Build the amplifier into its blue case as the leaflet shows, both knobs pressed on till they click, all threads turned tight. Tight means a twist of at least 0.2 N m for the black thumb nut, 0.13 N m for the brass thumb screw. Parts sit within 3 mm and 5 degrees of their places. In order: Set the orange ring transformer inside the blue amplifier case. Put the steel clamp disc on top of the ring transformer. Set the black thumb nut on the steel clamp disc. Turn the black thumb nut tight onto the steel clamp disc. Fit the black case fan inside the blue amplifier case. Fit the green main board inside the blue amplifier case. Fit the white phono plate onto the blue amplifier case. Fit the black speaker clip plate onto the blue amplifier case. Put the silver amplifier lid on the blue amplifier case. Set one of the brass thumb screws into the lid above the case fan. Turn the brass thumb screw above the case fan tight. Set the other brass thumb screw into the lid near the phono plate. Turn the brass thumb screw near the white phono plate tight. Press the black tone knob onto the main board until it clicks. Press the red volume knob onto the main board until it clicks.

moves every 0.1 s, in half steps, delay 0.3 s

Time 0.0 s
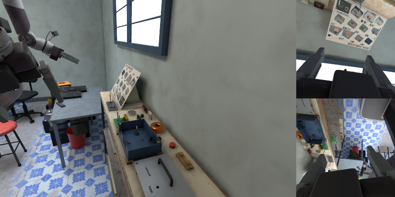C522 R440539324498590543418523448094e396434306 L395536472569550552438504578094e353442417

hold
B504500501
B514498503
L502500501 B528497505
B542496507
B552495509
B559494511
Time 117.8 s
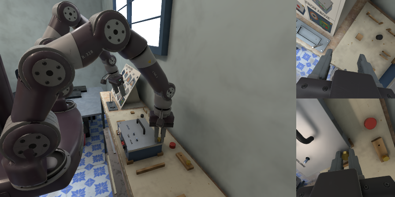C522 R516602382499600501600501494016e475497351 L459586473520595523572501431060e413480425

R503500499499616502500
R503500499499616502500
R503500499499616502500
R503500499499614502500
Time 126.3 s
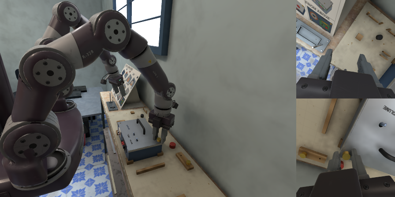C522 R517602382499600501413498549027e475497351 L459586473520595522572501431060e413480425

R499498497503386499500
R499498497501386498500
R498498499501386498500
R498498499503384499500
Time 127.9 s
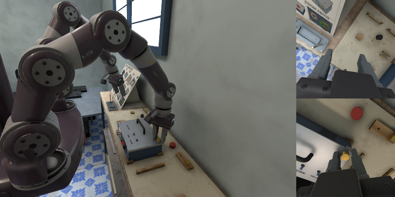C522 R517602382499600501593502464027e475497351 L459586473520595523572501431060e413480425

R499498497501386498500
R499498497501386498500
R499498497503386499500
R499498497503386499500
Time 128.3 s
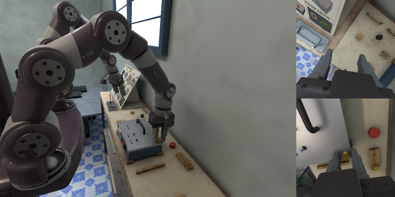C522 R517602382498600501589501545027e475497351 L459586473520595522572501431060e413480425

R498498499503386497500
R498498499503392497500
R498498499501432498500
R501498498500474500500
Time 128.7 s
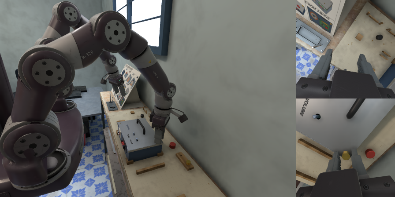C522 R517602382498600501537500593027e475497351 L459586473520595522572501431060e413480425

hold
R499498497500500500485
hold
hold
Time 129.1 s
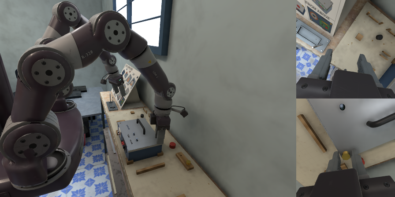C522 R517602382498600501486498599027e475497351 L459586473520595522572501431060e413480425

hold
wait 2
R499498497500546500500
R499500497499594502500
R499500497499614502500
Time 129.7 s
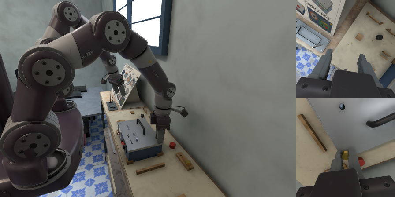C522 R517602382499600501486499599016e475497351 L459586473520595522572501431060e413480425

R498500499497614501500
R498500499497614501500
R498498499499614502500
R498498499499614502500
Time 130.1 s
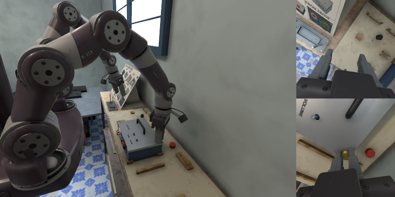C522 R517602382499600502548499588016e475497351 L459586473520595523572501431060e413480425

R500498500499614502500
R500498500499614502500
R500498500499616502500
R500498500499616502500
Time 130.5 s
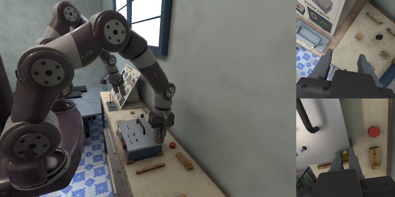C522 R516602381499600501597501524016e475497351 L459586473520595522572501431060e413480425

R502498501499614502500
R502498501499614502500
R502498501499614502500
R502498501499614502500
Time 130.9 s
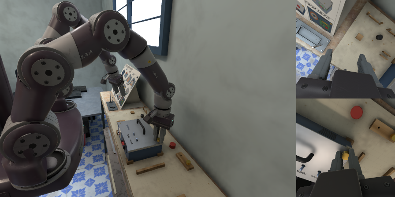C522 R516602381499600501588502453016e475497351 L459586473520595522572501431060e413480425

R503498499500614500500
R503498499498616499500
R503498499498616499500
R503498499499614502500
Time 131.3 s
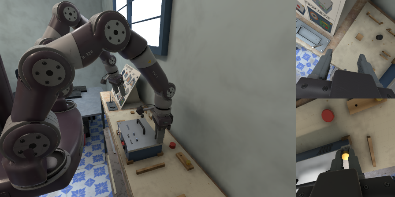C522 R516602382498600501515501401016e475497351 L459586473520595522572501431060e413480425

R503498499500614500500
R501498496498616499500
R501498496497614501500
R501498496497614501500
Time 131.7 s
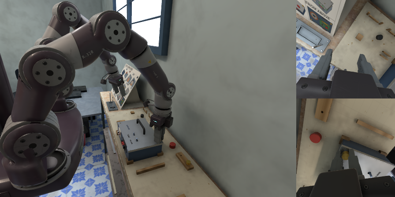C522 R516602382498600501437500423016e475497351 L459586473520595522572501431060e413480425

R501498496497614501500
R501498496498614499500
R501498496498608499511
R499498496500570500500
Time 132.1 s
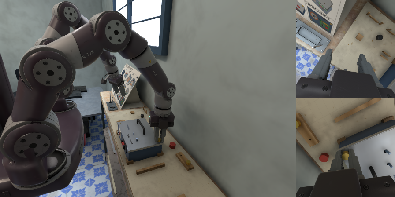C522 R516602382498600501400498495016e475497351 L459586473520595522572501431060e413480425

R499498497
hold
R498498499500492500500
R498500499500454500500
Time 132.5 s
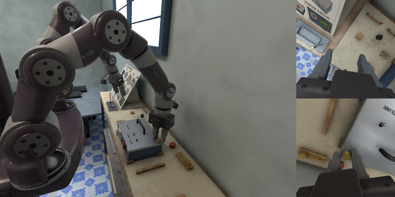C522 R517602382499600502416498554027e475497351 L459586473520595522572501431060e413480425

R499500497501412498500
R499498497501390498500
R499498497501386498500
R498498499503384499500
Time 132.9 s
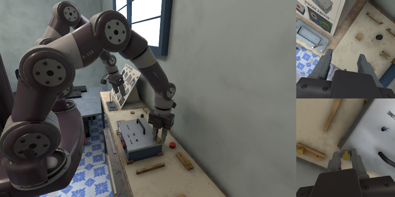C522 R517602382499600501406498534027e475497351 L459586473520595522572501431060e413480425

R498498499503386499500
R499498497501386498500
R499498497501386498500
R498498499503386499500
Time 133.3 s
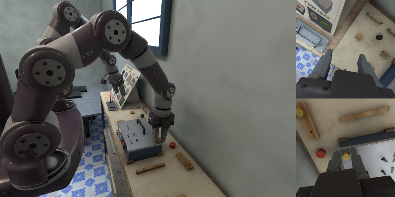C522 R517602382499600502411500453027e475497351 L459586473520595522572501431060e413480425

R498500499503386499500
R499500497501386498500
R499498497501386498500
R498498499501386498500
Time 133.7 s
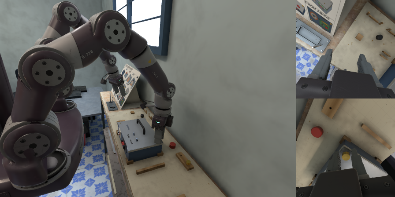C522 R517602382499600502475501403027e475497351 L459586473520595522572501431060e413480425

R498498499501386498500
R499498497501386498500
R501498498503386499500
R501498498503384499500
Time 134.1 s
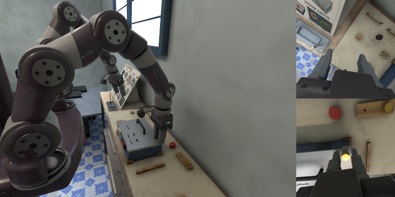C522 R517602382499600501555502416027e475497351 L459586473520595522572501431060e413480425

R498498499501384498500
R498498499501386498500
R498498499501386498500
R499500497501386498500
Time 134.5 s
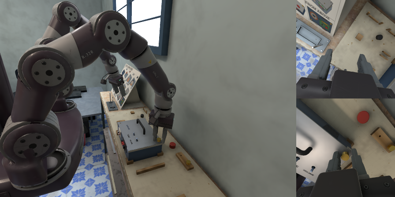C522 R517602382499600502597502474027e475497351 L459586473520595522572501431060e413480425

R499500497503386499500
R499498497503386499500
R499498497503386499500
R498498499501386498500
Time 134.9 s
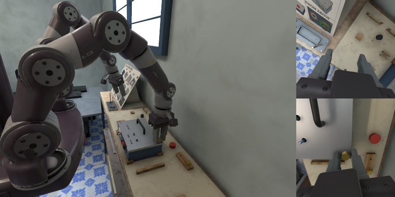C522 R517602382499600501578501563027e475497351 L459586473520595522572501431060e413480425

R498498499501392498500
R498498499503432499500
R499498497503474499500
hold
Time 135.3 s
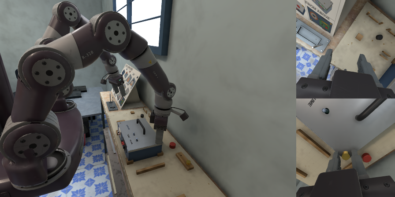C522 R517602382498600501507499600027e475497351 L459586473520595522572501431060e413480425

R499498497500500500486
hold
hold
hold
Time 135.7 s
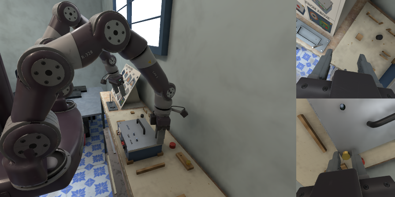C522 R517602382499600501486498599027e475497351 L459586473520595522572501431060e413480425

R499498497500502500496
hold
hold
R499498497500546500500
R499500497497592501500
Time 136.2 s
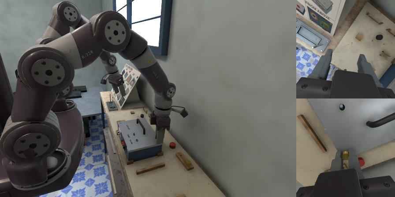C522 R517602382498600501486498599016e475497351 L459586473520595522572501431060e413480425

R499500497497612501500
R498500499497614501500
R498498499499614502500
R498498499499614502500
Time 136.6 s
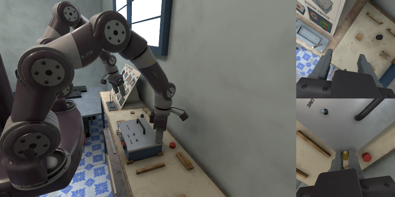C522 R517602382498600501528499596016e475497351 L459586473520595522572501431060e413480425

R500498500499614502500
R500498500497614501500
R500498500497614501500
R500498500499614502500
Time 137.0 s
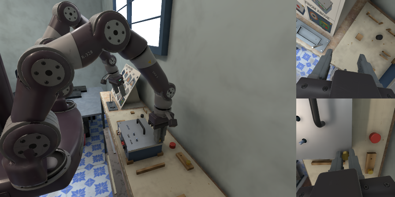C522 R517602382499600502590501543016e475497351 L459586473520595522572501431060e413480425

R500498500499614502500
R500498500499614502500
R500498500499614502500
R501498498500616500500
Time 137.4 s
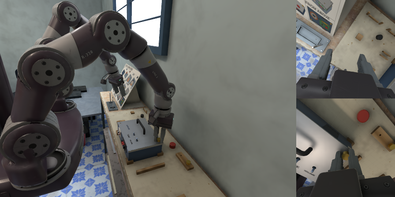C522 R516602382499600501593502463016e475497351 L459586473520595523572501431060e413480425

R501498498500614500500
R501498498499614502500
R501498498499614502500
R501498498497616501500
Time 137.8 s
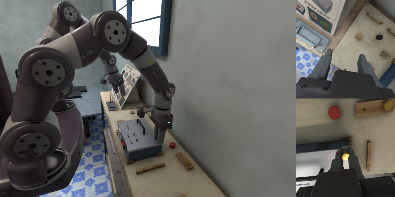C522 R516602382499600501534502406016e475497351 L459586473520595522572501431060e413480425

R501498498497614501500
R501498498497614501500
R501500498500614500500
R501500498498616499500
